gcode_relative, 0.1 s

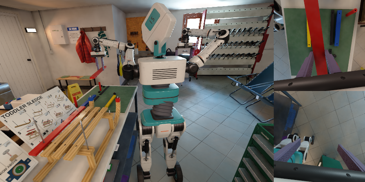R 320 -301 366, 0 0 -100, 0 -100 0, 128. L 357 502 326, 0 0 -100, 10 99 0, 37. Base. Camera -864 254 602, 91 -7 -40, -9 -99 -4

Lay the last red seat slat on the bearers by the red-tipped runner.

T2 G91 G1 X-14.7 Y15.7 Z3.5 A0.0 B0.0 C6.3 S27.2
